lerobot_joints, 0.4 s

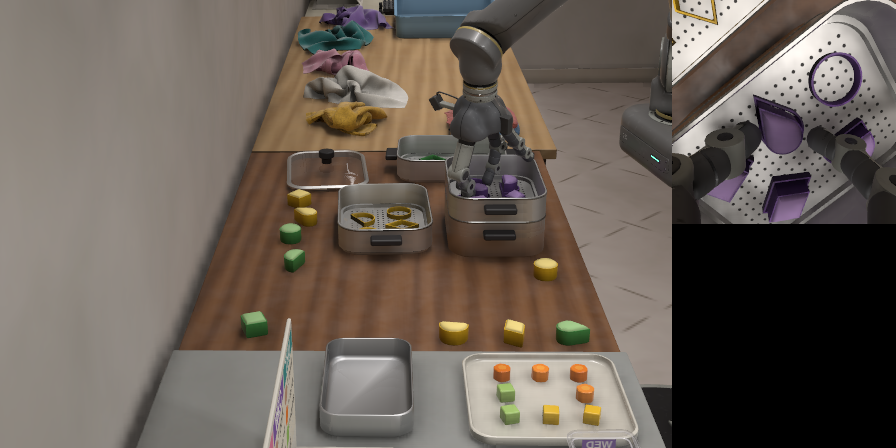R joints -61 39 -72 131 24 52 91, 435 -55 104, -7 -19 -98, -77 -61 17, 36, tips 0 -31 176, 30 120 161, 0 29 179, -30 119 162. Torso joints 716. Base. Camera 972 1703 788, -14 -91 -39, -99 16 -2
{"j1.pos": -61.1, "j2.pos": 39.1, "j3.pos": -72.0, "j4.pos": 130.6, "j5.pos": 23.6, "j6.pos": 52.5, "j7.pos": 91.2, "grip.pos": 24, "thumb_x.pos": 0.0, "thumb_y.pos": -30.6, "thumb_z.pos": 176.3, "index_x.pos": 30.3, "index_y.pos": 119.8, "index_z.pos": 161.1, "middle_x.pos": 0.0, "middle_y.pos": 29.1, "middle_z.pos": 178.6, "ring_x.pos": -30.3, "ring_y.pos": 118.6, "ring_z.pos": 162.4, "t1.pos": 715.8, "forward.pos": 0.0, "left.pos": 0.0, "turn_left.pos": 0.0}

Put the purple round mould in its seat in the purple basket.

{"j1.pos": -61.0, "j2.pos": 32.7, "j3.pos": -83.3, "j4.pos": 131.4, "j5.pos": 15.6, "j6.pos": 56.8, "j7.pos": 88.8, "grip.pos": 32, "thumb_x.pos": 0.0, "thumb_y.pos": -37.6, "thumb_z.pos": 176.3, "index_x.pos": 30.3, "index_y.pos": 124.9, "index_z.pos": 156.8, "middle_x.pos": 0.0, "middle_y.pos": 35.1, "middle_z.pos": 178.6, "ring_x.pos": -30.3, "ring_y.pos": 126.0, "ring_z.pos": 155.8, "t1.pos": 715.7, "forward.pos": 0.0, "left.pos": 0.0, "turn_left.pos": 0.0}
